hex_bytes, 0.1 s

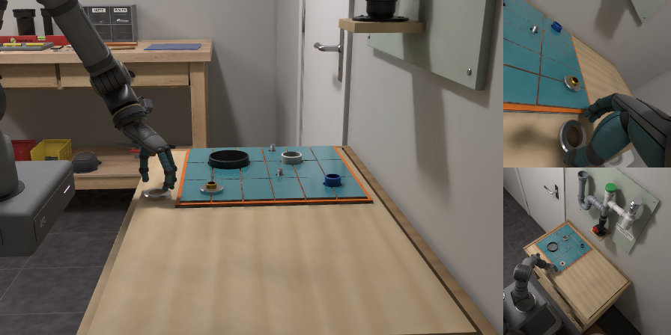R -184 359 1012, 1 100 -1, 74 -1 -67, 57, tips 12 5 104, 18 74 105, 4 74 105. Base. Camera 406, 0 31 95, 100 0 0

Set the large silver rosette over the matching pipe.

8028028348008008004AB800800800800800800800800800800800800
